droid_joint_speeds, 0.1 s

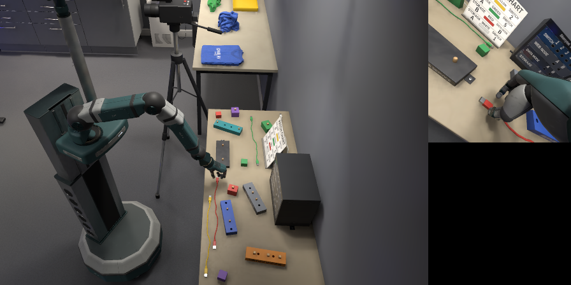R joints -27 68 87 -9 2, 597 297 41, -6 0 -100, 90 43 -5, 15, tips 15 26 125, 16 68 126, 6 44 74. Torso joints 836. Base. Camera 1051 -653 1423, -31 61 -73, 88 47 2

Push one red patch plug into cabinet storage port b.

[0.00, 0.16, -0.11, -0.05, 0.00, 0.84, 0.000, 0.000, 0.000, 0.000, 0.000, 0.000, 0.000, 0.000, 0.000, 0.000, 0.000, 0.000, 0.00]
